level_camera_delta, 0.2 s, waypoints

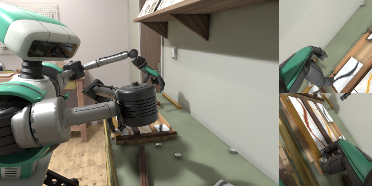R -104 389 894, 0 100 -1, 74 0 68, 17, tips 15 32 124, 23 64 126, 6 64 125, -10 40 64, -21 39 58. L 67 292 1182, -1 100 1, -99 -1 11, 64, tips 15 -8 124, 24 -87 125, 6 -87 125, -10 -40 66, -21 -39 60. Base. Camera 463, 0 25 97, 100 2 0

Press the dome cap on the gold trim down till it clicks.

R500496500500500500484t500505499i500497499m500497499r500500497l501501498 L500500500500500500501t500500500i500501500m500500500r500500500l500500500 B500500500
